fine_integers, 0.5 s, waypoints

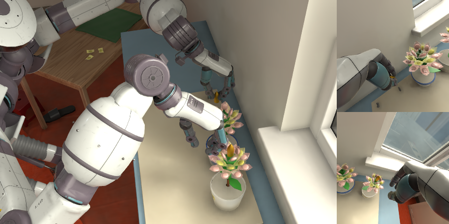R 766 -373 362, 0 0 -100, 97 -26 0, 19, tips 21 39 153, 30 77 155, 5 78 155. L 827 -46 214, -1 -11 -99, -100 1 1, 10, tips 22 -42 154, 30 -70 155, 6 -74 155. Camera 745 -969 1100, -6 69 -72, 100 2 -7
76641,-37276,36229,-24899,-19110,60,1856,2131,3861,15339,2994,7736,15499,543,7778,15478,82659,-4611,21365,21451,-21754,1080,958,2184,-4201,15356,2951,-7045,15482,601,-7353,15540

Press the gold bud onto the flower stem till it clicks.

76581,-37289,36114,-24944,-19136,62,1896,2150,3871,15267,2995,7730,15409,541,7771,15481,83086,-9159,30856,21249,-22033,1069,0,2181,-4802,15156,2998,-6729,15353,606,-6986,15378
